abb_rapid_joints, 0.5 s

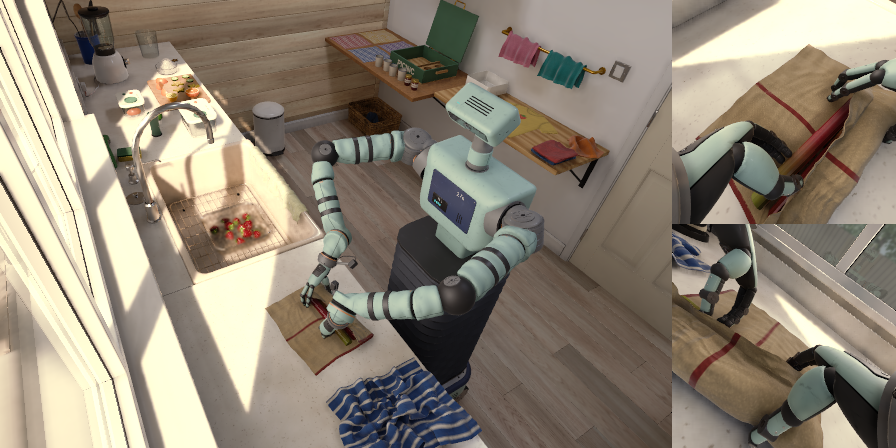R joints 83 44 -106 103 42 -52 125, 498 -68 925, 2 21 -98, 99 11 4, 80, tips 12 -7 104, 18 85 105, 4 86 105. L joints 85 34 -99 67 131 -63 63, 506 57 941, -61 -28 -74, -78 9 61, 26, tips 13 -22 104, 18 -59 105, 3 -61 105. Torso joints 338. Base. Camera 966 700 2063, -41 -62 -67, -86 51 6
T_ROB_R: MoveAbsJ [83.5,43.7,-105.8,102.8,42.3,-51.8,124.9], vmax, fine, tool0;
T_ROB_R: g_MoveTo 80.2;
T_ROB_R: Set_thumb [12.4,-7.2,104.2];
T_ROB_R: Set_index [17.8,85.3,105.3];
T_ROB_R: Set_middle [3.6,85.9,105.5];
T_ROB_L: MoveAbsJ [85.1,33.8,-98.9,66.9,130.5,-62.6,63.3], vmax, fine, tool0;
T_ROB_L: g_MoveTo 26.2;
T_ROB_L: Set_thumb [12.6,-21.5,104.2];
T_ROB_L: Set_index [17.7,-59.2,105.1];
T_ROB_L: Set_middle [3.4,-61.5,105.3];
Set_torso [337.9];
Set_base [0.0,0.0,0.0];

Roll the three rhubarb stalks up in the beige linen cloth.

T_ROB_R: g_MoveTo 79.7;
T_ROB_R: Set_thumb [12.6,-6.3,104.7];
T_ROB_R: Set_index [17.7,85.1,105.2];
T_ROB_R: Set_middle [3.7,85.4,105.4];
T_ROB_L: MoveAbsJ [86.7,35.0,-99.3,69.0,129.9,-62.6,65.2], vmax, fine, tool0;
T_ROB_L: g_MoveTo 31.3;
T_ROB_L: Set_thumb [12.7,-15.3,104.8];
T_ROB_L: Set_index [17.8,-63.2,105.5];
T_ROB_L: Set_middle [3.4,-63.2,105.2];
Set_base [0.0,-0.1,0.0];
